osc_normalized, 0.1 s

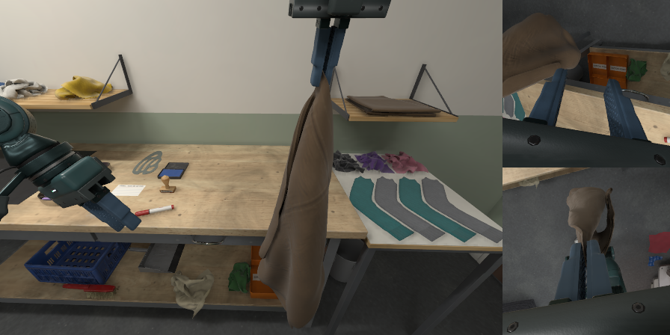R 455 -105 1164, 14 0 -99, -3 -100 0, 4. L 374 222 939, 1 -48 -87, 35 82 -45, 40. Base. Head 0 32. Camera 119 0 1209, 85 0 -52, 0 -100 0

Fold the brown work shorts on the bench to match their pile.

[-0.001, 0.003, -0.005, -0.012, 0.000, 0.074, 0.89, 0.005, -0.001, -0.017, -0.024, 0.011, 0.008, 0.28, 0.000, 0.000, 0.000, 0.000, 0.000]
